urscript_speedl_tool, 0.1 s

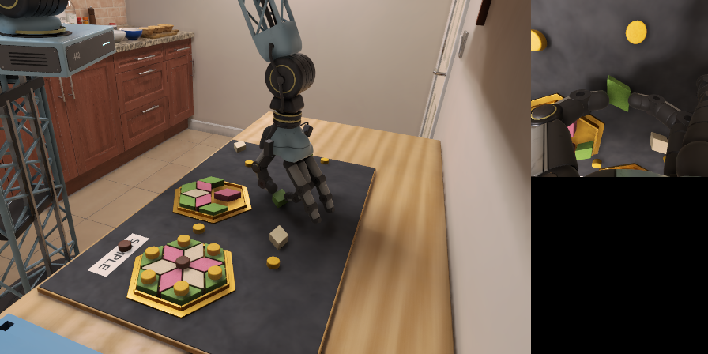R 60 446 778, 0 100 0, 76 0 -65, 25, tips 0 -26 158, 30 114 166, 0 22 160, -30 117 163. Camera 478, 2 46 89, 100 -5 0

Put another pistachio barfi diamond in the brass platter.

speedl(in_tool([-0.001, -0.019, -0.078, 0.00, 0.00, -0.14]), a=5)
rq_move(237)
set_thumb([0.000, 0.000, 0.000])
set_index([0.000, 0.000, 0.000])
set_middle([0.000, 0.000, 0.000])
set_ring([0.000, 0.000, 0.000])
